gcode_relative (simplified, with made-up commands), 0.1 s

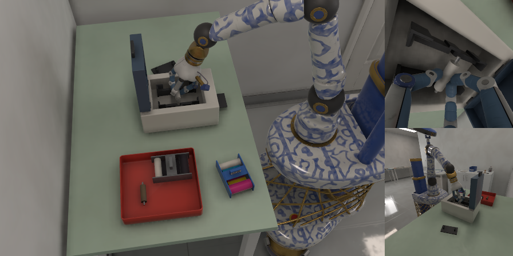R 509 -179 105, 40 -3 -92, 92 -7 40, 11, tips 0 -19 146, 6 8 142, -6 8 142. Base. Camera 625 703 1137, -11 -57 -82, -98 21 -2

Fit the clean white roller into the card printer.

G91 G1 X0.0 Y0.1 Z-4.2 A0.0 B0.0 C0.0 S0.0
